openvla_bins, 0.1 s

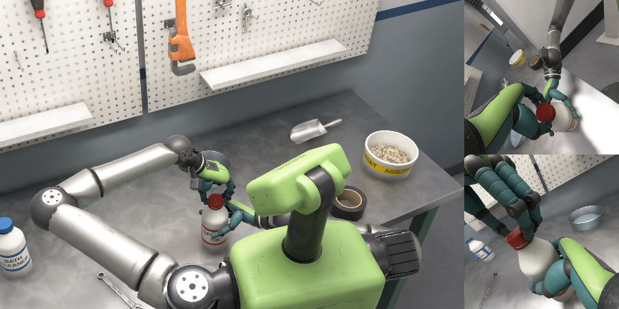R -61 201 1578, -86 51 -1, -39 -63 67, 68, tips 15 11 124, 21 99 126, 4 88 126, -12 90 121, -27 90 108. L -46 121 1517, -8 72 69, -94 17 -29, 34, tips 16 -23 124, 23 -73 125, 6 -71 125, -10 -43 56, -22 -42 51. Camera 2199, 5 -74 -67

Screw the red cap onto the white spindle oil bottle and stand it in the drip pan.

128 128 128 128 128 128 139 128 128 128 128 128 128 128 128 128 128 128 128 128 128 128 128 127 128 127 146 143 52 128 128 128 128 128 128 128 128 128 128 128 128 128 128 128
